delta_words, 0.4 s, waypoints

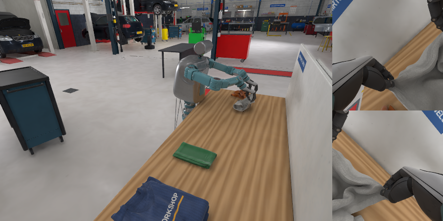R 741 694 1530, 15 99 -8, 87 -17 -46, 0, tips 20 41 123, 20 57 125, 5 53 123. L 841 695 1716, 14 99 -8, -87 17 46, 0, tips 15 -38 125, 22 -53 126, 4 -51 126. Base. Camera 1623, -1 45 89, 100 3 0

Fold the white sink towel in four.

R left 2 up 11 near 1 tipaway 0t500531483i499475488m499492496 L left 2 up 11t505460477i496529485m501513492 B500500500
